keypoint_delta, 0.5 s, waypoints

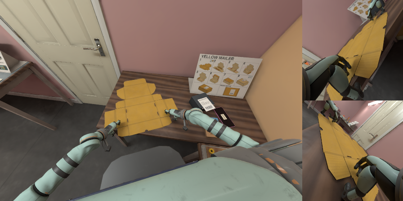R 138 649 324, -19 97 14, -77 -23 59, 29, tips 13 11 90, 13 68 91, 5 36 63. L -216 652 234, 10 97 22, -38 24 -89, 29, tips 13 -11 91, 13 -68 91, 5 -37 63. Base. Head -14 52. Camera 1453, 1 81 58, 100 -1 0

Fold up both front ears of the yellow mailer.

R482499495502502499495499504t500498500i500500500m499500500 L520497505499501495502499503t500500500i500500500m500499499 B500500500
